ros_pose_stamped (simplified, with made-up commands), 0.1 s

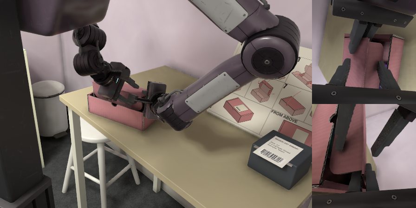R 379 -85 106, 67 70 -26, 32 5 95, 6. L 346 -51 114, 69 -26 -68, -70 1 -71, 50. Base. Camera -423 -503 551, 80 38 -47, 45 -89 5
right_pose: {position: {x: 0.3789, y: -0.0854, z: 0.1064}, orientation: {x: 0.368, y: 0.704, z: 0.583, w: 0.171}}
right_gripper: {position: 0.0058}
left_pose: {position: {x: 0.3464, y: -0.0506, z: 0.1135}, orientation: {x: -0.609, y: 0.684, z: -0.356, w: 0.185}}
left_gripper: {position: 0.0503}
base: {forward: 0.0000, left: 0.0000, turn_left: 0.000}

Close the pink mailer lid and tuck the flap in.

right_pose: {position: {x: 0.3757, y: -0.0847, z: 0.1033}, orientation: {x: 0.366, y: 0.706, z: 0.583, w: 0.166}}
right_gripper: {position: 0.0003}
left_pose: {position: {x: 0.3502, y: -0.0497, z: 0.1138}, orientation: {x: -0.607, y: 0.684, z: -0.358, w: 0.189}}
left_gripper: {position: 0.0497}
base: {forward: -0.0001, left: 0.0000, turn_left: 0.000}
